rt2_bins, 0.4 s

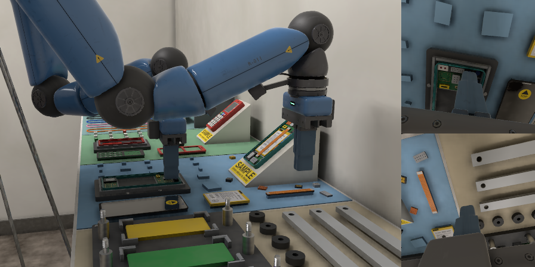R 569 -199 89, 0 0 -100, 0 -100 0, 0. L 363 -8 28, 0 0 -100, 2 -100 0, 0. Base. Camera 224 -891 314, 22 95 -22, 97 -23 0

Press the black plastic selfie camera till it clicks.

0 128 128 128 128 128 128 255 128 128 120 128 128 128 255 128 128 128
